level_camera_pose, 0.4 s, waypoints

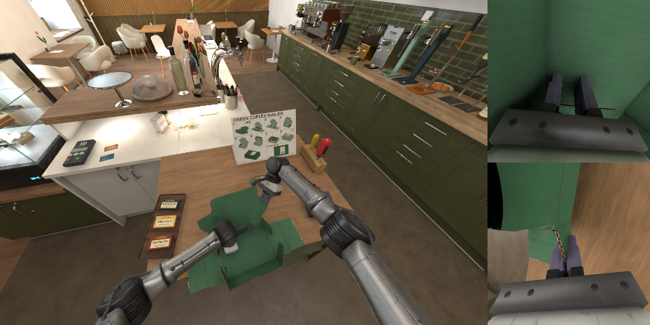R 96 660 357, -26 83 -49, -62 24 75, 2. L -57 799 207, 5 100 2, 31 0 -95, 22. Base. Head -4 49. Camera 1715, 0 75 66, 100 0 0
R524665339474583451438524575002 L486700302505600502531500405022 B500500500 E500500

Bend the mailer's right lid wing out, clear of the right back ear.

R525666339471585456465533587000 L486701301506600502531500405022
